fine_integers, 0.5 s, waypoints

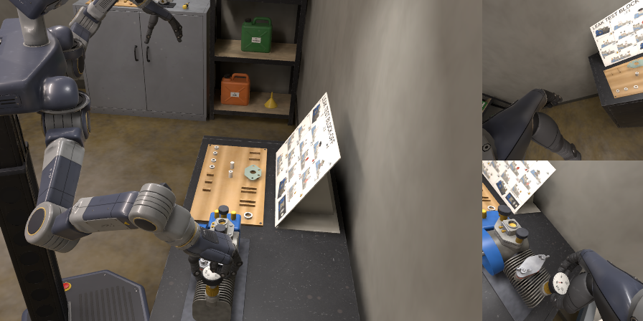R 341 -662 176, 1 0 -100, 100 -6 1, 39, tips 16 17 125, 24 70 125, 6 71 125, -10 43 56, -22 42 51. L 422 297 360, 0 0 -100, -100 0 0, 96, tips 15 12 123, 21 -106 124, 4 -106 125, -13 -107 122, -28 -104 102. Base. Camera 156 -1294 887, 29 79 -55, 95 -32 4
34130,-66178,17631,22807,21521,51,3897,1556,1666,12455,2384,7031,12513,642,7095,12488,-997,4329,5569,-2174,4153,5060,42216,29727,35950,22213,-22207,-47,9600,1506,1199,12309,2108,-10568,12423,399,-10621,12530,-1252,-10689,12155,-2812,-10438,10221,0,0,0

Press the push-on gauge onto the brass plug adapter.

34135,-66190,17300,22800,21515,52,2452,1704,3571,12140,2272,6131,12319,614,6191,12215,-1028,4270,5592,-2120,4111,5147,42217,29744,35947,22215,-22210,-62,9600,1506,1197,12309,2108,-10566,12423,399,-10620,12530,-1252,-10689,12155,-2814,-10438,10222,2,-2,1
